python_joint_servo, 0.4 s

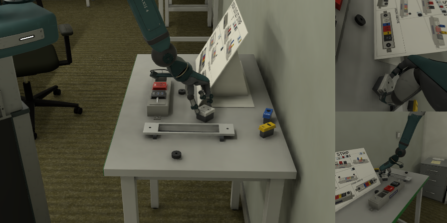R joints -72 74 85 -21 -31, 259 595 889, 34 4 -94, -10 99 1, 27, tips 14 17 124, 15 74 125, 6 44 68. Torso joints 865. Base. Camera 1156 -211 1536, -71 52 -48, 60 80 -2
arm.servo_j([-1.254, 1.293, 1.480, -0.360, -0.538])
arm.gripper.move(0.027)
arm.move_thumb(0.014, 0.017, 0.124)
arm.move_index(0.015, 0.074, 0.125)
arm.move_middle(0.006, 0.044, 0.068)
torso.move(0.865)
base.move(0.000, 0.000, 0.000)

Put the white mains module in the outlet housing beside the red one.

arm.servo_j([-1.216, 1.298, 1.422, -0.225, 0.003])
arm.gripper.move(0.012)
arm.move_thumb(0.016, 0.023, 0.124)
arm.move_index(0.016, 0.069, 0.124)
arm.move_middle(0.006, 0.044, 0.066)
